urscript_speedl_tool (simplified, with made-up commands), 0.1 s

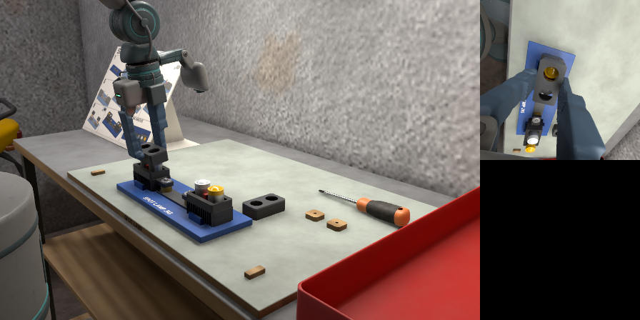R -168 256 892, 11 99 9, 77 -14 63, 39. Base. Camera 362, 0 30 95, 100 0 0

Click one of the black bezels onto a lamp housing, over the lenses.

speedl(in_tool([0.001, 0.000, 0.021, 0.33, -0.02, 0.00]), a=5)
rq_move(170)
set_base([0.000, 0.000, 0.00])
